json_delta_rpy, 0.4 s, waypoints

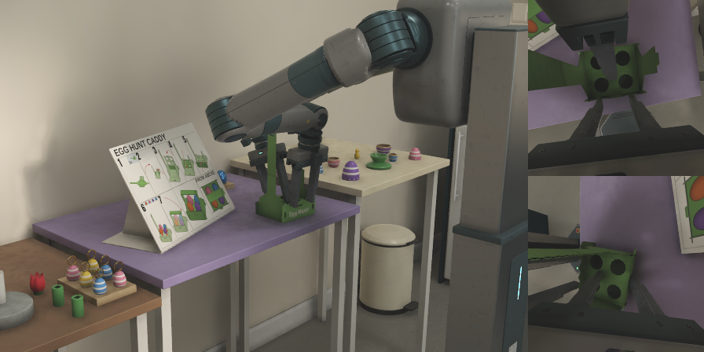R 577 18 43, -35 2 -94, 93 -4 -35, 67. L 478 23 62, 13 -1 -99, -5 -100 0, 61. Base. Camera -778 1526 661, 66 -70 -26, -73 -69 0

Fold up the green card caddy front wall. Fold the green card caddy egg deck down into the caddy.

{"right": {"position": {"x": 3.7, "y": -0.8, "z": 38.2}, "rotation": {"roll": 0.0, "pitch": 0.1, "yaw": 0.0}, "grip": 0.56}, "left": {"position": {"x": -18.0, "y": 9.1, "z": 72.0}, "rotation": {"roll": 0.3, "pitch": 5.2, "yaw": -3.6}, "grip": 0.00}, "base": {"forward": 0.0, "left": -0.1, "turn_left": 0.0}}
